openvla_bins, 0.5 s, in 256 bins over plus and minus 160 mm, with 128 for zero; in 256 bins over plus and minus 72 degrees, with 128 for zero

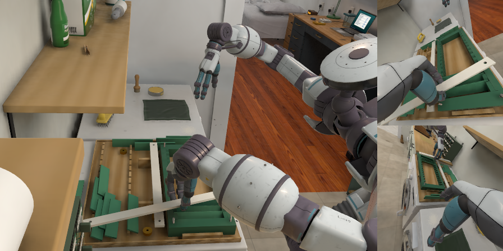R 81 -154 1608, -7 87 48, -47 40 -79, 119, tips 21 -14 152, 34 130 154, 9 130 155. L -23 219 1102, -6 89 45, 39 43 -81, 22, tips 21 -35 153, 29 -77 155, 6 -78 154. Base. Camera 825, 7 -87 -48

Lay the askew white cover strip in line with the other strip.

128 128 128 128 128 128 255 128 128 128 128 128 128 128 128 128 109 103 165 130 97 111 17 128 128 128 128 128 128 128 128 128 128 128 128
